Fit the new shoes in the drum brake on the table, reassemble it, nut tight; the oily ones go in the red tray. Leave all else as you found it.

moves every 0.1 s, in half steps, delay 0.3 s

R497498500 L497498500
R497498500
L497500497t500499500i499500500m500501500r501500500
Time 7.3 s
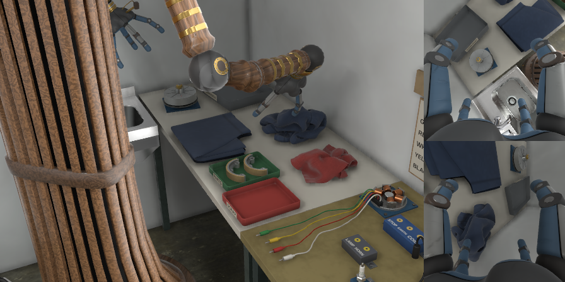C528 R543684678464568564559463572195t500390679i609500679m500609679r391500679e490617566 L417659751554584499538475411195t500610679i610500679m500390679r390500679e345630658

L500504500506508500500t500494500i494500500m500506500r506500500
L506508503514522503500t500488500i488500500m500512500r512500500
L514514509524540507500t500489500i488500500m500512500r512500500
L520522514534558509500t500491500i489500500m500511500r511500500
L522526517538566511500t500494500i489500500m500511500r511500500
L524526516538568511500t500495500i489500500m500511500r511500500
L525524515537570512500t500495500i489500500m500511500r511500500
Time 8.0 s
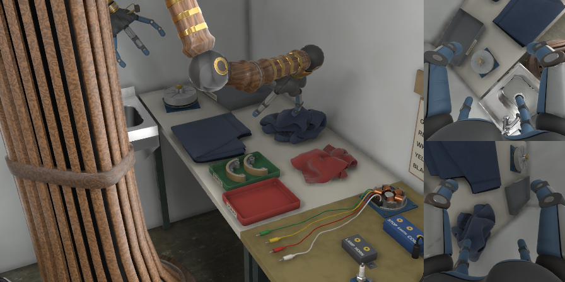C528 R543684678464568564559463572195t500390679i609500679m500609679r391500679e490617566 L420662752550586499517489402175t500598679i597500679m500403679r403500679e347630661

L522524515535572513500t500493500i489500500m500511500r511500500
L522526515534572512500t500492500i489500500m500511500r511500500
L522526517532572510500t500491500i488500500m500512500r512500500
L524524516530572510500t500491500i488500500m500512500r512500500
L524524516528574512500t500491500i488500500m500512500r512500500
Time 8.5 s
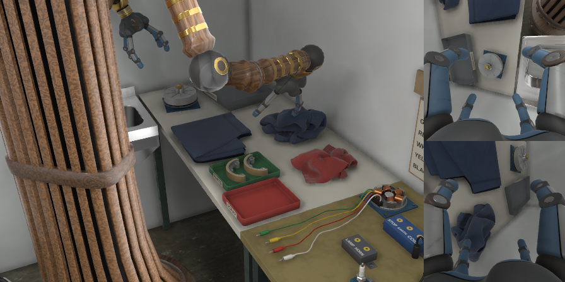C528 R543684678464568564559463572195t500390679i609500679m500609679r391500679e490617566 L427670757539592499451520415149t500588679i581500679m500419679r419500679e352629668

L524526516525574512500t500491500i488500500m500512500r512500500
L522526515522574512500t500491500i488500500m500512500r512500500
L521524516522576512500t500490500i488500500m500512500r512500500
L522526517522576512500t500488500i488500500m500512500r512500500
L524526516518576510500t500488500i488500500m500512500r512500500
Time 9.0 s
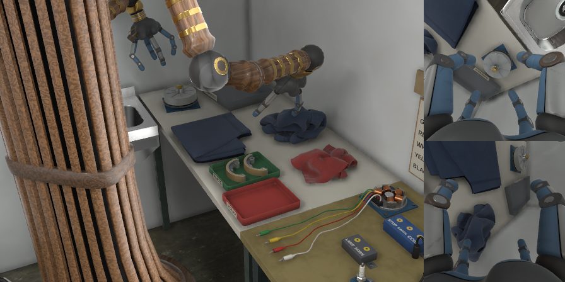C528 R543684678464568564559463572195t500390679i609500679m500609679r391500679e490617566 L434679763527596499405527483115t500573679i562500679m500438679r438500679e358626677

L524524516517576512500t500488500i487500500m500513500r513500500
L524524516515576510500t500487500i487500500m500513500r513500500
L524526513513578510500t500487500i487500500m500513500r513500500
L522526515511578511500t500487500i487500500m500513500r513500500
L524524516511578511500t500487500i494500500m500506500r506500500
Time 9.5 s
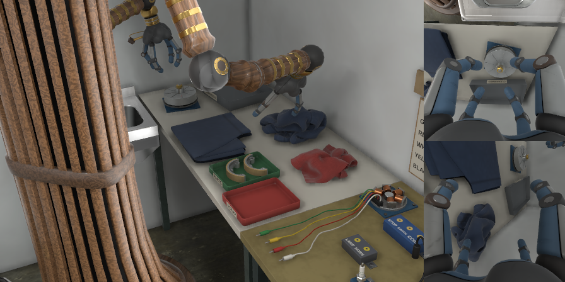C528 R543684678464568564559463572195t500390679i609500679m500609679r391500679e490617566 L441687768516599499418513556078t500554679i544500679m500456679r456500679e363622688

L524524516510578510500t500487499i494500499m500506499r506500499
L522524515507578510500t500498499i496500499m500504499r504500499
L520520514503568509500t500492497i484500494m500516494r516500494
L514514512501550507500t500497500i499500500m500501500r501500500
L507508504501530504500t500497501
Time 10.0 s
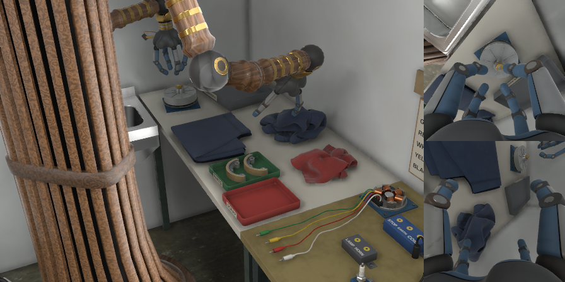C528 R543684678464568564559463572195t500390679i609500679m500609679r391500679e490617566 L448695772504600500479501598047t500536679i532500679m500468679r468500679e370614700

Lt500498502
L497498497501502499500t500495498i493500497m500507497r507500497
L496498499t500498500i501500500m500499500r499500500
Li502500501m500498501r498500501
L496498501
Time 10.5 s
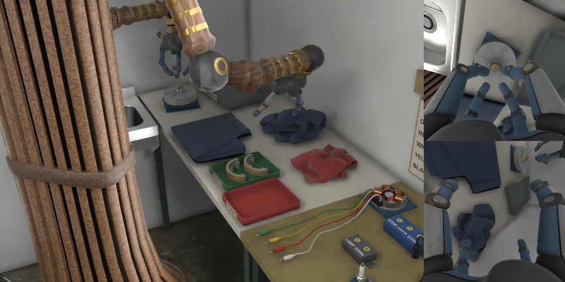C528 R543684678464568564559463572195t500390679i609500679m500609679r391500679e490617566 L450697774499600500505500600042t500532679i530500679m500470679r470500679e373611704

B500500499
L493498501 B500500498
L490498501500498500500 B500499497
L487498501 B499499497
L486498503500498500500 B499499496
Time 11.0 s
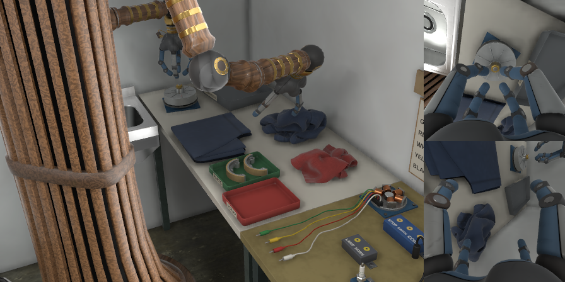C528 R544684678465568564559463572195t500390679i609500679m500609679r391500679e490617566 L450697774500600500505500600041t500531679i530500679m500470679r470500679e373611704

L483498506 B499499494
L480498506500498500500 B500499493
L479498507500496500500 B499499493
L477498509500496500500 B499499493
L475498509500496500500 B499498492
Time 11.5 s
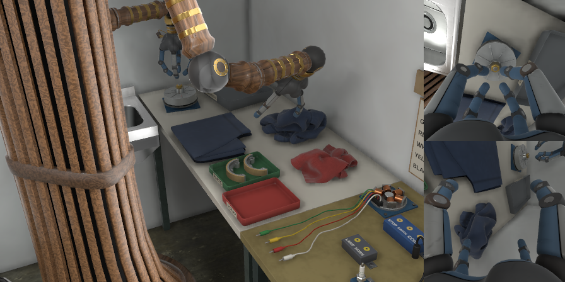C528 R545684674466568565560463571195t500390679i609500679m500609679r391500679e490617563 L450697774500600500505500600041t500531679i530500679m500470679r470500679e374612704

L472498509500496500500 B499498490
L471498511500496500500 B499498489
L469498509500496500500 B499498489
L467498513501496499500 B499498488
L464498513501494499500 B498498487
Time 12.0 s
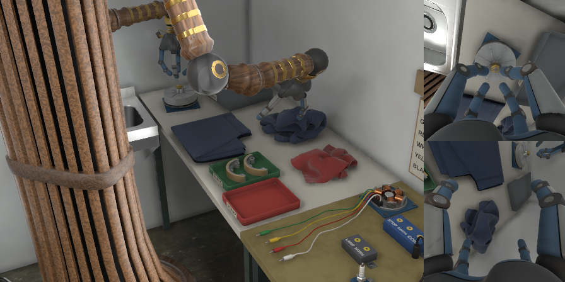C528 R548684669468568566563463569195t500390679i609500679m500609679r391500679e489617559 L450697774500600500505500600041t500531679i530500679m500470679r470500679e374613703

L462500512500494500500 B498497486
L460500516500494500500 B498497486
L460498516500494500500 B498497485
L457498517499494502500 B498497485
L455498517500494500500 B499497484
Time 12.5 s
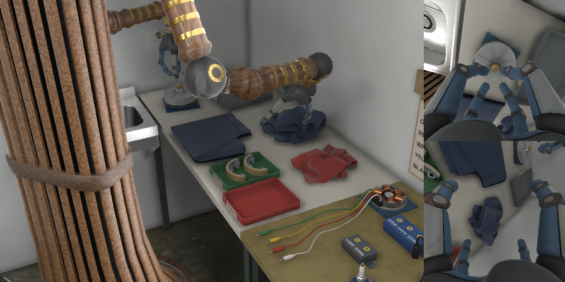C528 R552684659471568567566463565195t500390679i609500679m500609679r391500679e487617553 L450697774501600500504500600041t500531679i530500679m500470679r470500679e375615701

L454498517500494500500 B498497483
L451500518500492500500 B498497482
L450498520500492500500 B498497482
L449498519500492500500 B498496481
L446500521502492501500 B497496480
